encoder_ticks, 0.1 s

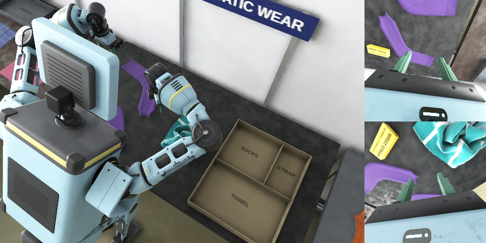R joints 144 36 -92 110 107 -92 113, 468 -129 165, 5 2 -100, -62 -79 -5, 60. L joints 144 37 -84 89 -72 106 -129, 530 200 240, -1 -4 -100, 8 100 -4, 68. Torso joints 311. Base. Camera -82 -594 1184, 44 28 -85, 54 -84 0
3686,2452,999,3299,3264,1006,3331,60,3681,2472,1092,3065,1231,3259,586,68,311,0,0,2048

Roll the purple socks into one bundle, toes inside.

3664,2388,975,3305,3225,1063,3524,56,3636,2467,1079,3003,1180,3227,503,64,311,0,0,2048
